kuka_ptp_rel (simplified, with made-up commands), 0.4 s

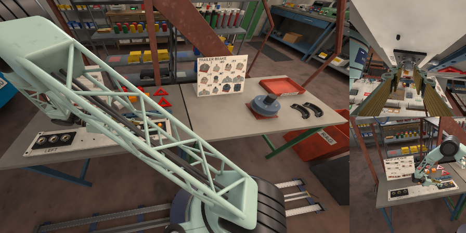R joints -55 55 96 -31 87 -15, 507 380 73, 1 -89 -46, 100 0 3, 35. Torso joints 111. Base. Camera 56 199 675, 63 -10 -77, -15 -99 0

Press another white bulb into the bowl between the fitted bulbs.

PTP_REL {A1 2.57, A2 -6.06, A3 -0.72, A4 2.59, A5 -2.71, A6 3.43}
